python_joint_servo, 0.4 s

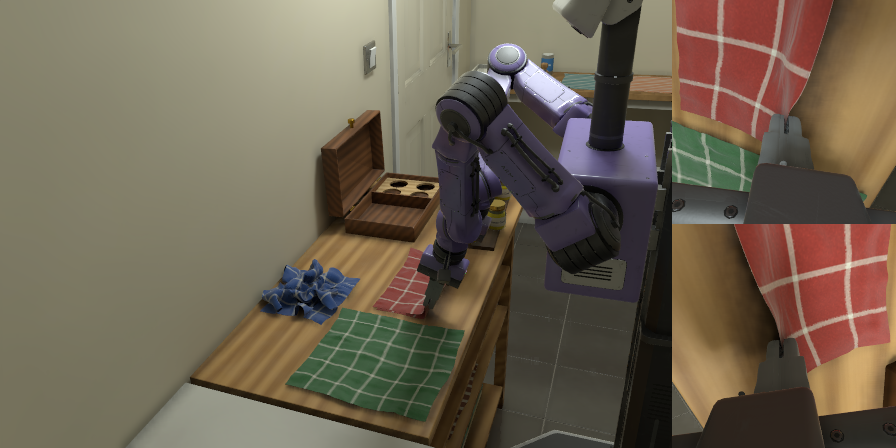R joints 124 31 46 140 -89 -67 39, 357 -111 831, 29 -1 -96, 96 -5 29, 2. L joints 144 6 33 137 -88 -33 30, 366 101 831, 29 -1 -96, -96 4 -29, 2. Torso joints 687. Base. Camera 63 1287 1642, 36 -82 -45, -93 -37 -7
right.servo_j([2.172, 0.540, 0.803, 2.435, -1.550, -1.171, 0.681])
right.gripper.move(0.002)
left.servo_j([2.521, 0.102, 0.573, 2.394, -1.529, -0.578, 0.530])
left.gripper.move(0.002)
torso.move(0.687)
base.move(0.000, 0.000, 0.000)

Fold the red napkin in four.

right.servo_j([2.154, 0.513, 0.789, 2.462, -1.618, -1.179, 0.766])
right.gripper.move(0.000)
left.servo_j([2.503, 0.085, 0.576, 2.425, -1.651, -0.591, 0.674])
left.gripper.move(0.000)
torso.move(0.688)
